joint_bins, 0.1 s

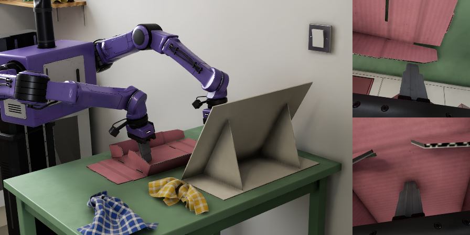R joints 99 25 71 100 -64 -73 22, 474 -4 17, 6 19 -98, -95 32 0, 0. L joints 116 -6 9 52 13 -67 11, 672 145 54, 13 -4 -99, 31 95 0, 0. Torso joints 662. Base. Camera 1570 -1428 685, -54 79 -28, 83 56 -3

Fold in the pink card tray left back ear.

128 128 128 128 128 128 128 0 126 128 128 126 128 128 128 0 128 128 128 128
